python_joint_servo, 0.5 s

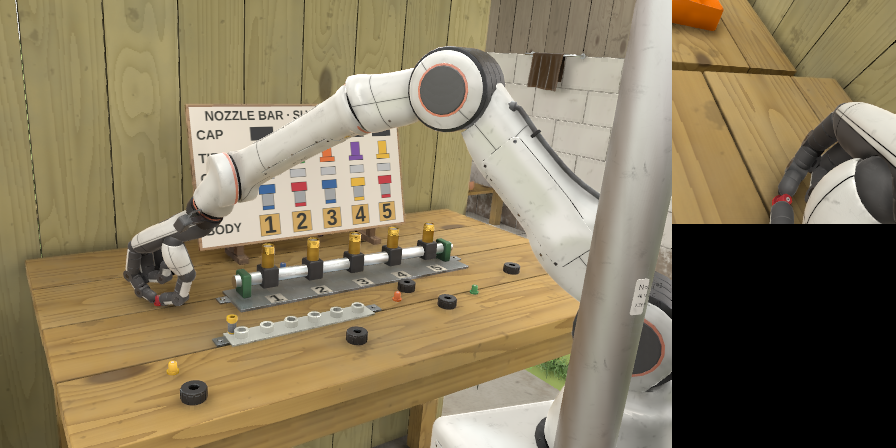R joints -42 38 83 9 25 -28, 600 540 2, 2 3 -100, 63 77 4, 0, tips 25 51 154, 26 80 156, 9 61 96, -14 57 86, -30 57 77. Torso joints 426. Base. Camera -432 534 467, 91 -29 -29, -29 -96 5
arm.servo_j([-0.728, 0.659, 1.440, 0.160, 0.433, -0.481])
arm.gripper.move(0.000)
arm.move_thumb(0.025, 0.051, 0.154)
arm.move_index(0.026, 0.080, 0.156)
arm.move_middle(0.009, 0.061, 0.096)
arm.move_ring(-0.014, 0.057, 0.086)
arm.move_little(-0.030, 0.057, 0.077)
torso.move(0.426)
base.move(0.000, 0.000, 0.000)

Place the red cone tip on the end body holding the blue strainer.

arm.servo_j([-0.728, 0.647, 1.435, 0.144, 0.454, -0.475])
arm.gripper.move(0.001)
arm.move_thumb(0.025, 0.056, 0.152)
arm.move_index(0.027, 0.075, 0.154)
arm.move_middle(0.009, 0.062, 0.090)
arm.move_ring(-0.014, 0.059, 0.081)
arm.move_little(-0.030, 0.059, 0.073)
